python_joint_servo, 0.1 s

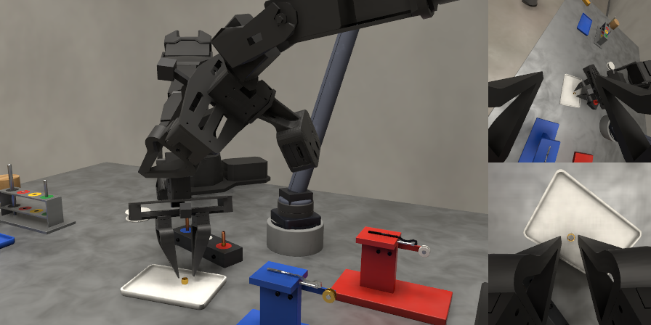R joints 73 38 73 4 53 163, 214 74 22, 3 27 -96, 100 -3 2, 21. L joints 50 -35 135 7 29 -157, 262 209 227, 45 -63 -63, -50 -76 41, 66. Camera 340 694 321, -33 -92 -21, -94 33 -1
right.servo_j([1.277, 0.663, 1.281, 0.063, 0.931, 2.843])
right.gripper.move(0.021)
left.servo_j([0.874, -0.611, 2.356, 0.128, 0.515, -2.747])
left.gripper.move(0.066)

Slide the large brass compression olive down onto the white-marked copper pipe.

right.servo_j([1.277, 0.668, 1.281, 0.063, 0.931, 2.843])
right.gripper.move(0.015)
